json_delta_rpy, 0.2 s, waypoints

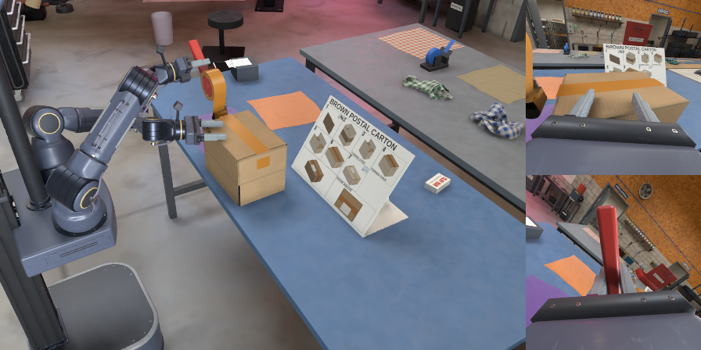R 643 142 322, 100 1 0, 1 -67 74, 22. L 565 -123 205, 93 -34 -12, -34 -94 0, 70. Base. Camera -30 -1380 1083, 41 68 -61, 86 -51 1

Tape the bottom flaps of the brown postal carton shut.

{"right": {"position": {"x": 0.3, "y": -0.6, "z": 1.2}, "rotation": {"roll": -0.5, "pitch": 0.0, "yaw": 0.0}, "grip": 0.00}, "left": {"position": {"x": 0.4, "y": -0.2, "z": -5.4}, "rotation": {"roll": 0.3, "pitch": 1.1, "yaw": 0.0}}}
